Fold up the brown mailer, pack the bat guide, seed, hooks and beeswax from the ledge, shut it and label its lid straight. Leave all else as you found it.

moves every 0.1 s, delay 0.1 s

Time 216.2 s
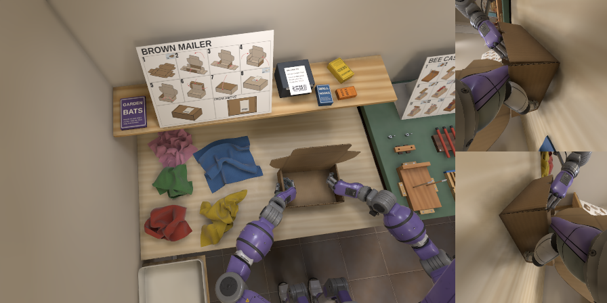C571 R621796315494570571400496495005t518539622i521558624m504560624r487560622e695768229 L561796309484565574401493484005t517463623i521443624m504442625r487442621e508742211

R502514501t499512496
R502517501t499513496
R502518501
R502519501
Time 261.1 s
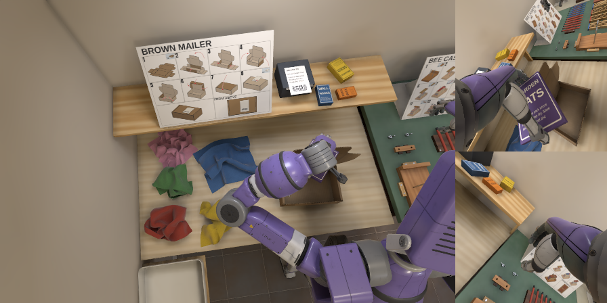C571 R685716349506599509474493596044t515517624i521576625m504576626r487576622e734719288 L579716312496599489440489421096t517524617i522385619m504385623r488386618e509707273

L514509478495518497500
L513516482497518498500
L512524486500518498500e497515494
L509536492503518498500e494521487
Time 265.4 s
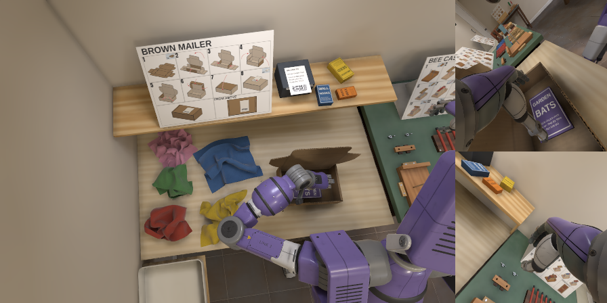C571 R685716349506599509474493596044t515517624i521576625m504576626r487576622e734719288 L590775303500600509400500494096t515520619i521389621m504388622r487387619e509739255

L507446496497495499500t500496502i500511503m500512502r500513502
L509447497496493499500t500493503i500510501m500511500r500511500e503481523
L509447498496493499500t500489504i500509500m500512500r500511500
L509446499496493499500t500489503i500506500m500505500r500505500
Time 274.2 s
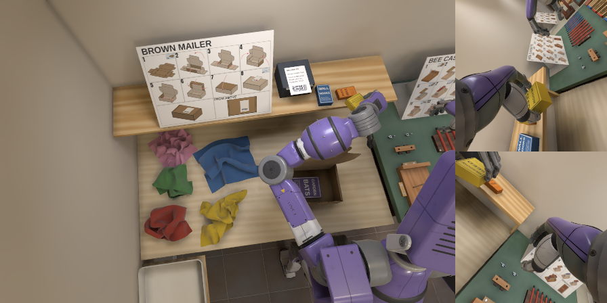C571 R685716349506599509474493596044t515517624i521576625m504576626r487576622e734719288 L622715357496590543415520451050t513487624i521423625m504421626r487425621e541710302

L489498447488507498500
L484499448485508497500t501478496m501507498r500503500
L482500449485508497500
L481500449485509498500
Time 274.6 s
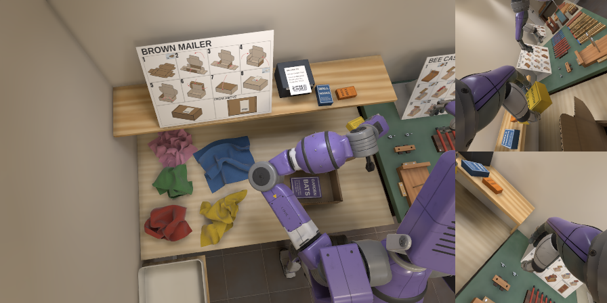C571 R685716349506599509473492596044t515517624i521576625m504576626r487576622e734719288 L618714334502595531412516455050t513487624i521423625m504421626r487425622e533710297

L481499450485509498500
L482504453484509497500e479505482
L483510457484509497500
L485525467490509498500
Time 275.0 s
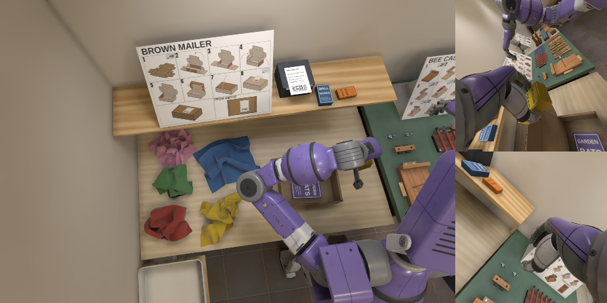C571 R685716349506599509473492596044t515517624i521576625m504576626r487576622e734719288 L610715312508599510407511464050t513487624i521423625m504421625r487425622e524713290

L488541481499508498500
L492551493504507498500
L494553500506506498500
L495556503506506498500
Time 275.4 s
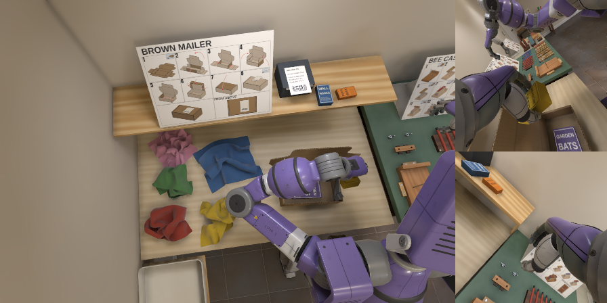C571 R685716349506599509473492596044t515517624i521576625m504576626r487576622e734719288 L605730303512599504404513474050t513487624i521423625m504421625r487425622e516724278

L495555503506505499500
L495555503506505499500
L495556503507506499500
L496554504510505499500t502478496
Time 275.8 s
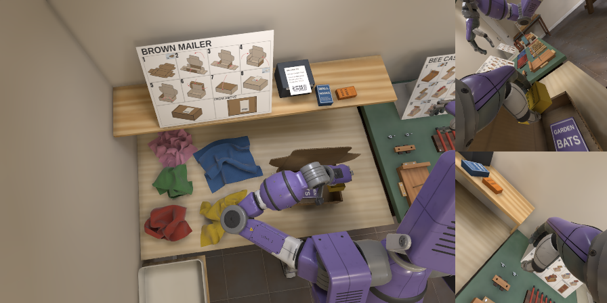C571 R685716349506599509473492596044t515517624i521576625m504576626r487576622e734719288 L604752304515598511403517482050t513487624i521423625m504421625r487425622e511737264

L497552503513502500500
L498553501516501500500
L499551499518500501500
L500544498514500501500
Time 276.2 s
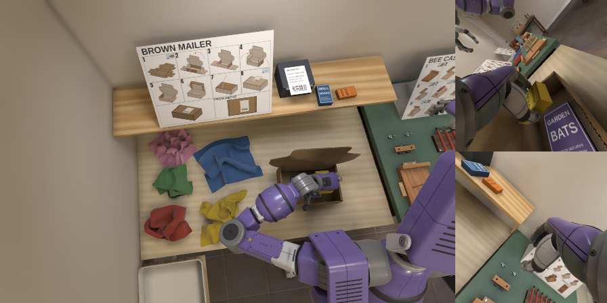C571 R685716349506599509473492596044t515517624i521576625m504576626r487576622e734719288 L602777306517594529402520492050t514487624i521423625m504421625r487426622e510744251

L500533498
L500523500
L500515501
L500508501
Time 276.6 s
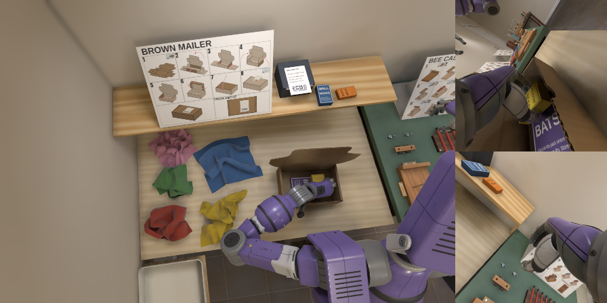C571 R685716349506599509474493596044t515517624i521576625m504576626r487576622e734719288 L602793306516590540402520494050t514487624i521423625m504421625r487426622e511749244

Lt501480498i500510499m500506499
Lt500491499i500505499m500503499r500502500
Lt501500500i500499500m500499500r501500500
Lt500501500r500499500
Lt500502500i500499500m500499500r500498500
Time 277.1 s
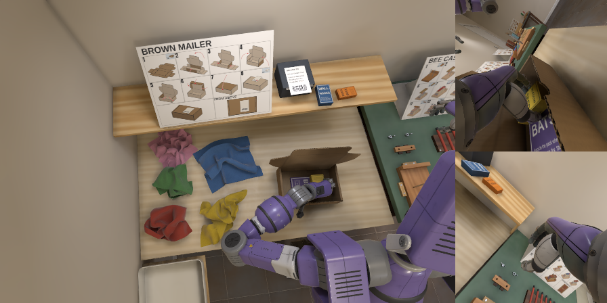C571 R685716349506599510474492596044t515517624i521576625m504576626r487576622e734719288 L602794306516590540402520494052t514488624i521422625m504420625r487425622e512749244

Lt500502500i500498500m500498500r500497500
Lt501504500i500496500m500496500r500495500
Lt502507500i500492500m500493500r500490500
Lt502508500i500494500m500495500r500489500
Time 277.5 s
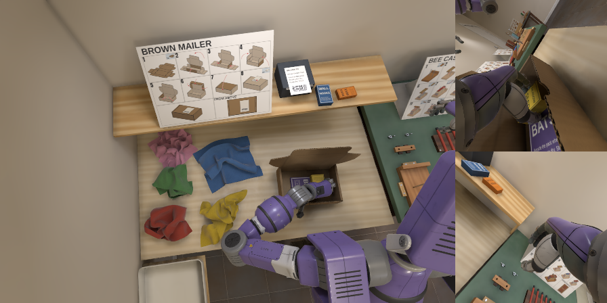C571 R685716349506599509474493596044t515517624i521576625m504576626r487576622e734719288 L602794306516590540402520494056t513489624i521419625m504418625r487422622e512749244

Lt503508501r500493500
hold
Lt504507500
Lt504507500
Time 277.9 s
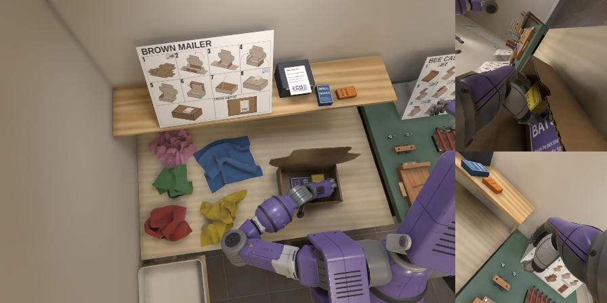C571 R685716349506599510474492596044t515517624i521576625m504576626r487576622e734719288 L602794306516590540402520494064t513492625i521413625m504413625r487412622e512749244

hold
Lt505506500
Lt505506500
hold
Lt505506500
L499492499
L499476499t506508499i500498500m500498500r500498500
L500464499494500499500t501508499i500492500m500492500r500492500
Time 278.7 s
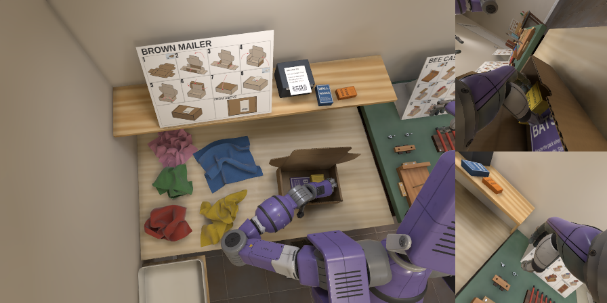C571 R685716349506599509474493596044t515517624i521576625m504576626r487576622e734719288 L602793306515590540402519494069t517497625i521413625m504413625r487412622e512749244

L501461497486500499500t497509500i500487500m500487500r500487500
L501460496482500499500i499492500m500489500r500489500e498484525
L501459496481499499500t497503500i500494500
L501457496484494500500
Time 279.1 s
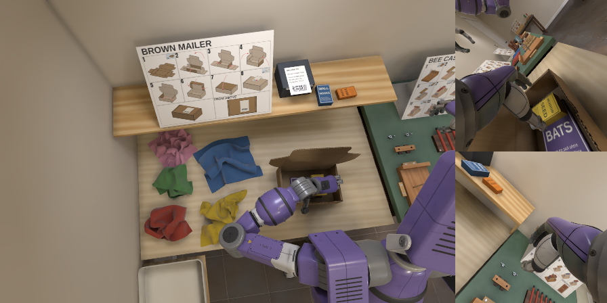C571 R685716349506599509474493596044t515517624i521576625m504576626r487576622e734719288 L602779305516595528402520492089t517507624i521402626m504403626r487402622e510743251

L501453496488488502500i500498500m500499500
L502451497490484504500
L502450499491483504500
L502451500492483504500
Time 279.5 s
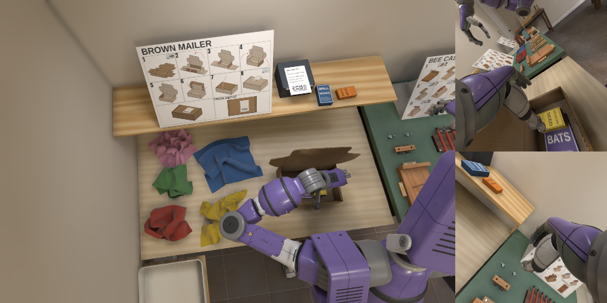C571 R685716349506599509474493596044t515517624i521576625m504576626r487576622e735719288 L603757302512599508405514473094t515508624i521399626m504399625r487399622e511737262

L502451499492483504500
L502451499491483504500
L501451500491483504500
L501453502491483505500
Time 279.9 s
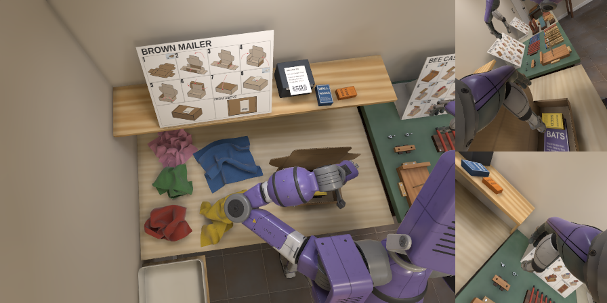C571 R685716349506599509474493596044t515517624i521576625m504576626r487576622e735719288 L603739301506600500413505452094t515508624i521399626m504399625r487399622e516726277

L501455505491483505500
L500464516494483504500
L499473529498482503500
L499484542502482503500
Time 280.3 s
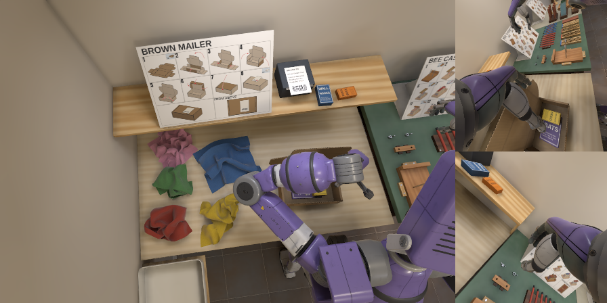C571 R685716349506599509474493596044t515517624i521576625m504576626r487576622e735719288 L603720302501599488427492432094t515508624i521399626m504399625r487399622e523710289

L499493550504483503500
L498498555505483502500e511490508
L498499557506483502500
L497500557506483503500
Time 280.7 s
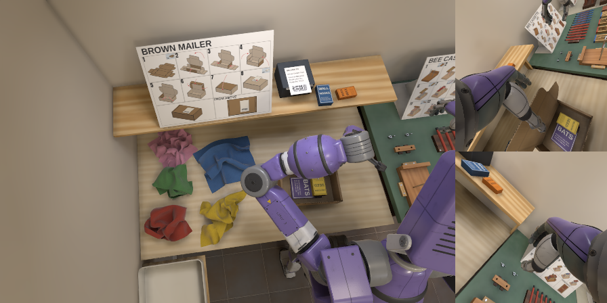C571 R685716349506599509474493596044t515517624i521576625m504576626r487576622e735719288 L602714324499600490451491414094t515508624i521399626m504399625r487399622e528704294

L497500555506484503500
L497502555506484503500
L496504555506484503500
L495505556506484503500
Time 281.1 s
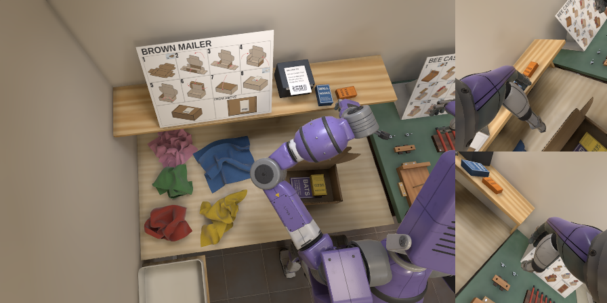C571 R685716349506599509474493596044t515517624i521576625m504576626r487576622e734719288 L601713348497600497474496404094t515508624i521399626m504399625r487399622e536701299

L494506557506483503500
L494506556506483503500e524493509
L494506555506484503500
L495504539505489502500
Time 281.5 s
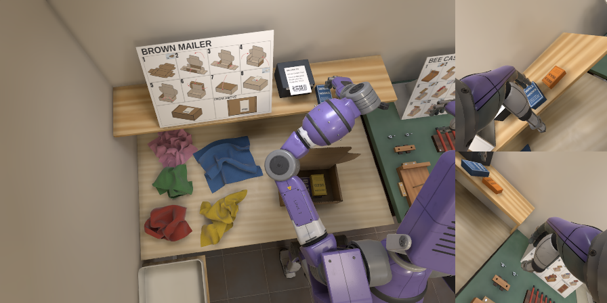C571 R685716349506599509474493596044t515517624i521576625m504576626r487576622e734719288 L598715369493600501495501400094t515508624i521399626m504399625r487399622e547698304

L498503518
L499502504
hold
hold
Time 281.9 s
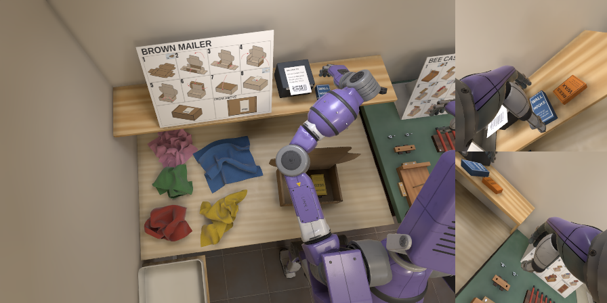C571 R685716349506599509474493596044t515517624i521576625m504576626r487576622e735719288 L597716382491600504508505400094t515508624i521399626m504399625r487399622e553697306

hold
L500501501
L500501502
hold
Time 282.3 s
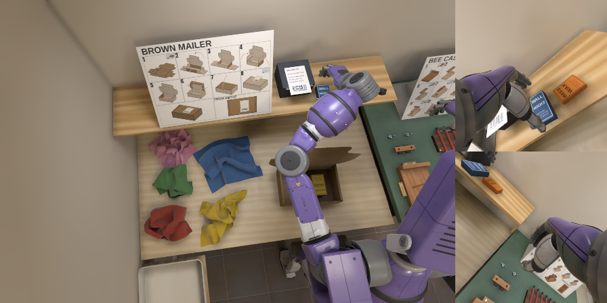C571 R685716349506599509474493596044t515517624i521576625m504576626r487576622e735719288 L597716382491599505508506400094t515508624i521399626m504399625r487399622e552697306

hold
hold
L500508500
L500516500
L499520501
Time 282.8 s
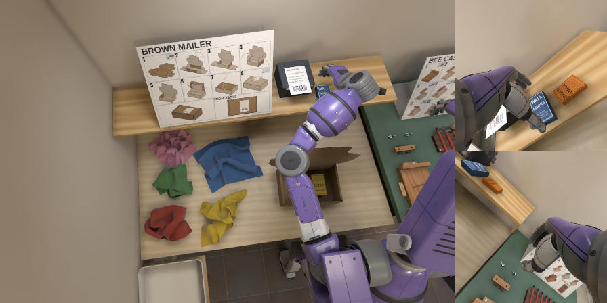C571 R685716349506599509474492596044t515517624i521576625m504576626r487576622e735719288 L597718382491599505508506400094t515508624i521399626m504399625r487399622e552698306

L500519501
L500519500
L500518500
L500512500
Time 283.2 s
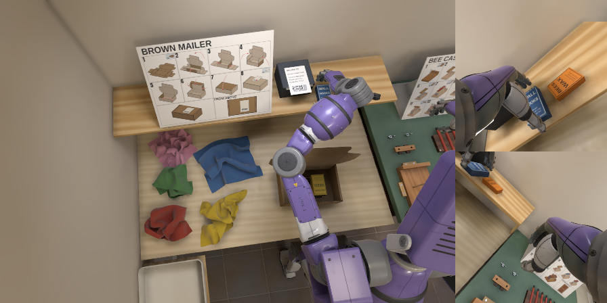C571 R685716349506599509474493596044t515517624i521576625m504576626r487576622e735719288 L597726382491599505508506400094t515508624i521399626m504399625r487399622e551703306

hold
hold
Lt500496500i500502500m500502500r500501500
Lt500494500i500505500m500505500r500504500
hold
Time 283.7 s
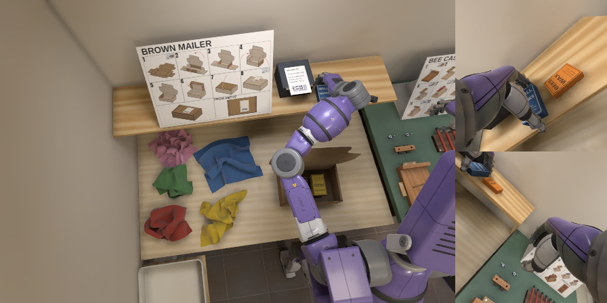C571 R685716349506599509474493596044t515517624i521576625m504576626r487576622e735719288 L597729382491599505508506400094t515508624i521399626m504399625r487399622e551705306

Lt500495500i500504500m500505500r500504500
Lt500494500i500504500m500505500r500504500
Lt500494500i500504500m500505500
Lt499500500i500504500m500505500r500504500
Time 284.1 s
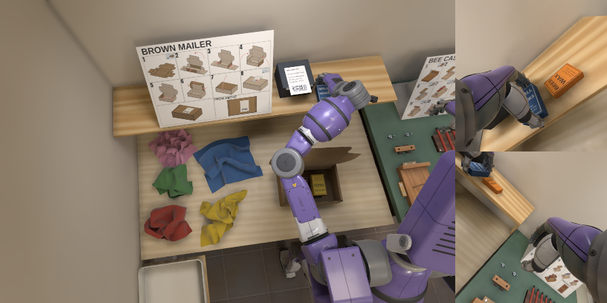C571 R685716349506599509474493596044t515517624i521576625m504576626r487576622e735719288 L597729382491599505508506400080t515500624i521406626m504406625r487404622e551705306

Lt500495501i500501500m500501500r500505500
Lt500486501i500505501m500502500
Lt501477500i500508501m500503500r500501500
L500499500t501477500i500510501m500505500r500502500
L500495500
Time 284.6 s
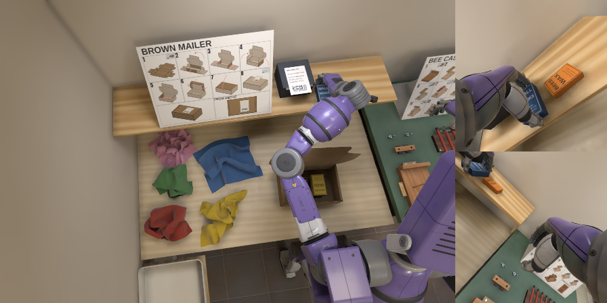C571 R685716349506599509474493596044t515517624i521576625m504576626r487576622e735719288 L597729382491599505508506400076t515498625i521407626m504407625r487407622e551705306

L500489499t500479499m500506499
L500478496
L500471493e501482500
L500478495e498485498
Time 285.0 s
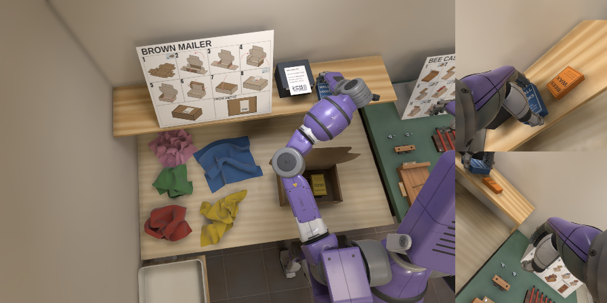C571 R685716349506599509474493596044t515517624i521576625m504576626r487576622e735719288 L597724382491599505508506400075t516497625i521407626m504407625r487407622e551703306

L500491498e498494498
L500499500
hold
hold
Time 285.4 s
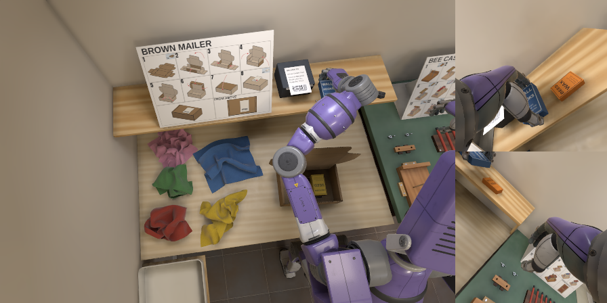C571 R685716349506599509474493596044t515517624i521576625m504576626r487576622e734719288 L597719380491599505508506400075t516497625i521407626m504407625r487407622e551699306

hold
L500499499
hold
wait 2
L501496477500506500500
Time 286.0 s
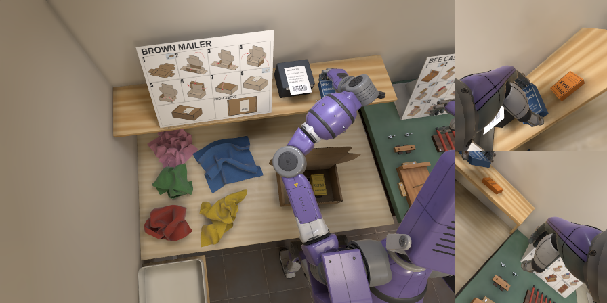C571 R685716349506599509474493596044t515517624i521576625m504576626r487576622e734719288 L597719380491599505508506400075t516497625i521407626m504407625r487407622e551699306

L502493453500512500500t499480499m500506500r501504500
L502491442500515500500
L502492443500515500500
L501493444499516500500e473500485
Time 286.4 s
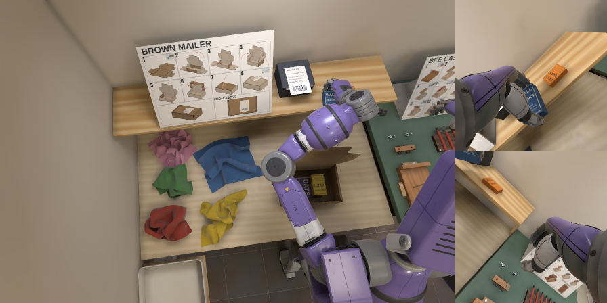C571 R685716349506599509473492596044t515517624i521576625m504576626r487576622e734719288 L598716365492599507494507400075t516497625i521407626m504407625r488407622e541701302

L498495446497516500500
L493496448495517498500
L489498452492518497500
L486499456491518497500
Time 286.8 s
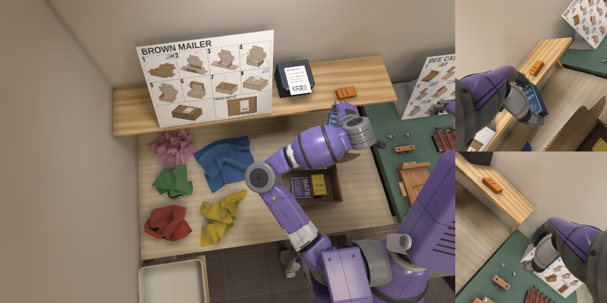C571 R685716349506599509473492596044t515517624i521576625m504576626r487576622e735719288 L597714342494600507471505404075t515497625i521407626m504407625r488407622e529703294

L485501456491518498500
L484501455491519497500
L484501456491518497500
L484502458491518497500
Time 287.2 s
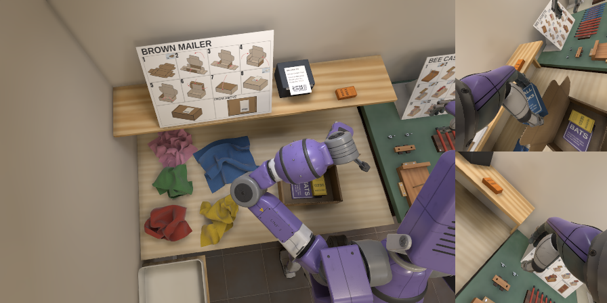C571 R685716349506599509473492596044t515517624i521576625m504576626r487576622e735719288 L591714322499600497447496415075t515497625i521407626m504407625r488407622e519706285

L485504461492518497500
L486511467494519498500
L488521475497519498500e483515473
L490533486501519498500e484520470
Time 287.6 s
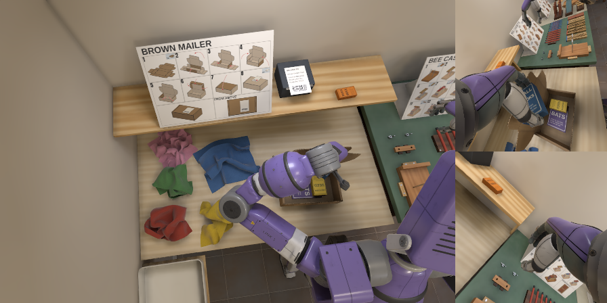C571 R685716349506599509473492596044t515517624i521576625m504576626r487576622e735719288 L585716306500599487426492433075t515497625i521407626m504407625r488407622e511711275

L492543495504518498500
L493550501506518498500
L494551504507518498500
L494552505508518498500
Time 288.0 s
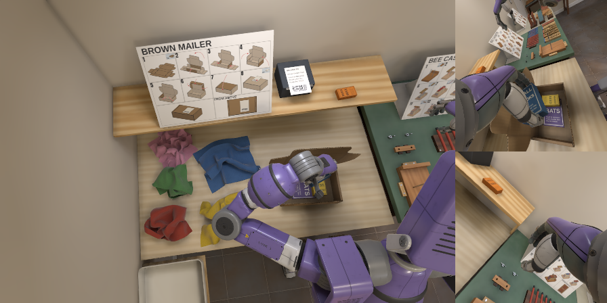C571 R685716349506599510473492596044t515517624i521576625m504576626r487576622e735719288 L582731302500600491412496452075t515497625i521407626m504407625r488407622e505720262

L494552506508518498500
L494552505508518498500
L494552506508517498500
L495553508506513499500
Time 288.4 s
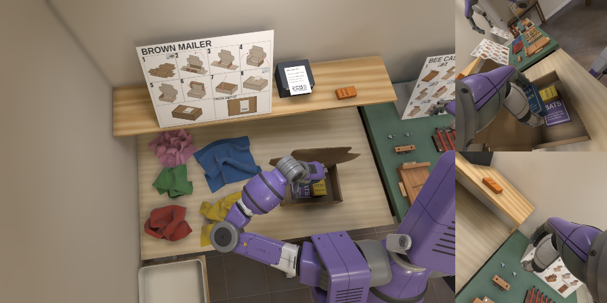C571 R685716349506599509473492596044t515517624i521576625m504576626r487576622e735719288 L579753305503600501403503477075t515497625i521407626m504407625r488407622e504729252

L497552510504509499500
L498553509e507517498
L499553507
L499542503
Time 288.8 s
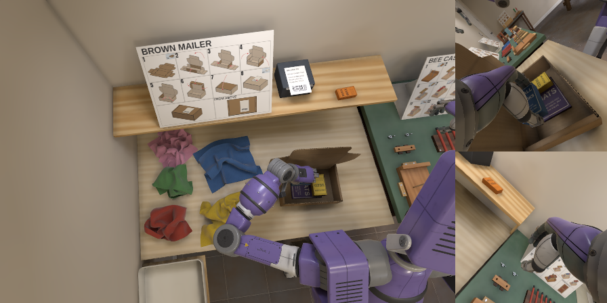C571 R685716349506599509474493596044t515517624i521576625m504576626r487576622e735719288 L578776309506599508400506494075t515497625i521407626m504407625r488407622e506737249

L500530500
L500518500
L501512500
L500506500
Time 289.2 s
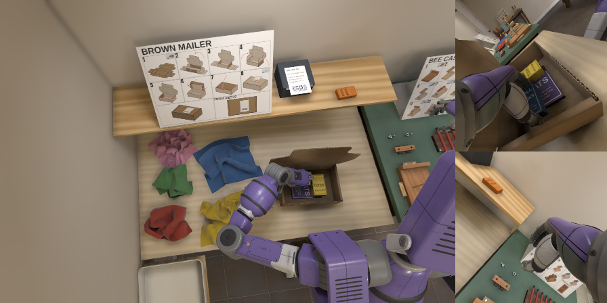C571 R685716349506599509474493596044t515517624i521576625m504576626r487576622e735719288 L577793310506599508400506494075t515497625i521407626m504407625r488407622e508742248

L499502500t499485500i500508500m501505500r500503500
Lt500495500i500503500m500502500r500501500
Lt500501500i500499500m500499500r500499500
L500500500t500501500i500499500r500499500
